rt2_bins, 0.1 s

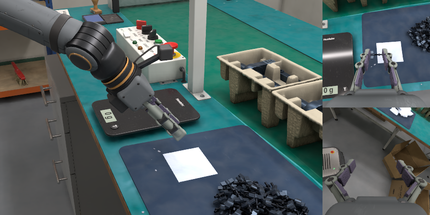R 485 -304 893, 37 68 -63, 93 -29 23, 106. L 467 529 814, 49 40 -77, 64 -77 0, 33. Camera 745 -123 1233, -37 80 -47, 91 42 -1

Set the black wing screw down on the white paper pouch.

0 128 128 128 128 128 128 0 136 123 121 128 129 126 192
